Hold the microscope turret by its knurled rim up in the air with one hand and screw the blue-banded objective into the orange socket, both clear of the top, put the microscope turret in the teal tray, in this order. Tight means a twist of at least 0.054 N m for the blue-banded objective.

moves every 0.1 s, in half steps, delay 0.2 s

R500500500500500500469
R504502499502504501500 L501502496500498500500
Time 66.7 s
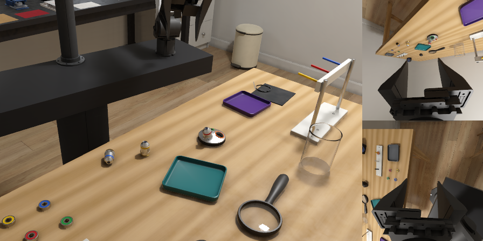C532 R388580394504589454424532556075 L510578481507563423598509517075

R510504501502512501500 L504504493500494500500
R523508501504526499500 L510510484502490501500
R535512503506540500500 L515516475504484501500
R544516506508552501500 L519524462504476501500
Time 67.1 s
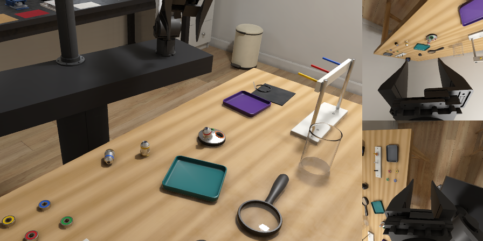C532 R390581395500590456429531563044 L511579479510564423598509520075

R548520508508558501500 L522530453504470501500
R548522508509560499500 L525534449504466501500
R550526508512560502500 L528534448506464500500
R549522510512562502500 L529532446506462500500
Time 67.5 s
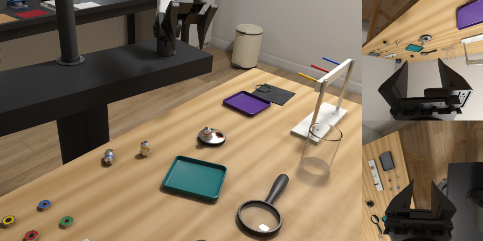C532 R399585396486592464457527586044 L515584471523566429592509538075

R550520508511562499500 L527530444504462501500
R552520509511562499500 L527530444504462501500
R556522508511560499500 L529530444504462501500
R563526508511560499500 L529530444506462500500
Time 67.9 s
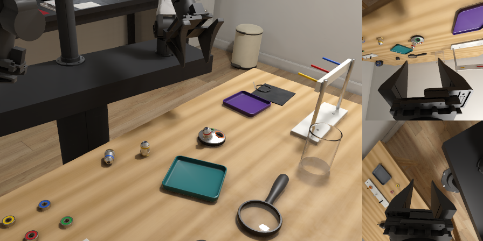C532 R409589397474594480497520598044 L520591461540569439579508561075

R569530508511562499500 L527532446506462500500
R580534512513562500500 L524534447506462502500
R592538516513560500500 L525534449506462502500
R596540515513562500500 L526534448506462500500
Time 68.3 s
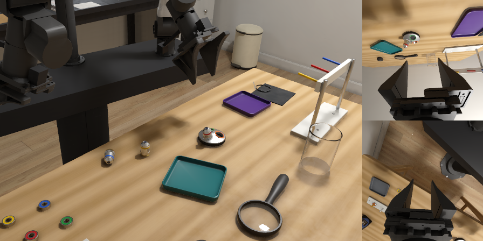C532 R422594399470595499537512592044 L526597450553571454561506579075

R599540514511562499500 L524534447508462501500
R601540513511562499500 L523534449508464501500
R601542513513560500500 L525534451506464500500
R603542513513560500500 L519532456506468500500
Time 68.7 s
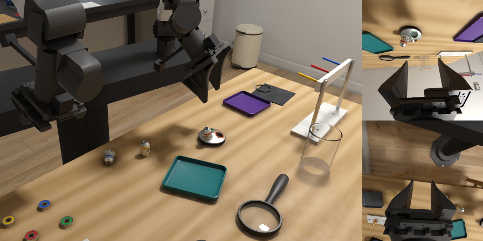C532 R442602402475595519572506569044 L531603439562573471538504592075

R605542514512560502500 L517528461506474502500
R601540513512558502500 L513520473506480502500
R594540508512556502500 L510514484504486501500
R574532506510546501500 L507510492503492499500
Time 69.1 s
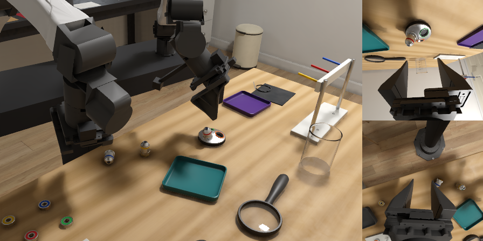C532 R462610404486593534594501535044 L534608431565574485521501598075

R553522505506532500500
R532514504503518499500
hold
R508506501 L504502499
